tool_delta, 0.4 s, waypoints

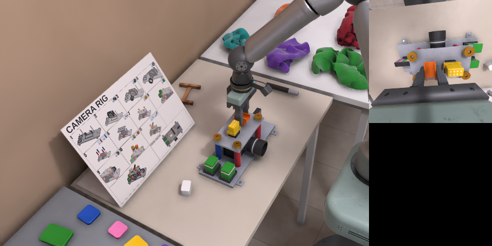R 92 935 1024, 0 100 0, -55 0 -84, 27. Base. Camera 1063, -7 68 73, 99 10 0

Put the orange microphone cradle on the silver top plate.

R500499521500500500492
